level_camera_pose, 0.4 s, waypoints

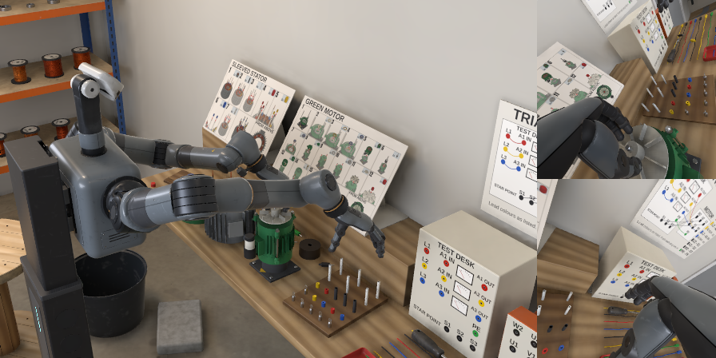R 229 998 1454, -1 100 0, 100 1 6, 96, tips 17 -13 122, 29 106 123, 6 107 125, -18 107 121. L 27 1062 1766, 0 100 0, -100 0 4, 36, tips 17 -20 124, 26 -74 125, 6 -73 124, -13 -40 67. Base. Camera 1292, 0 48 88, 100 0 0
R557749614499600500600501506096t500500500i500500500m500500500r500500500 L507765692500600500400500504036t500500500i500500500m500500500r500500500 B500500500

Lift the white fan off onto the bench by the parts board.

L507766692500600500400500504035t500497500i499503500m500502500
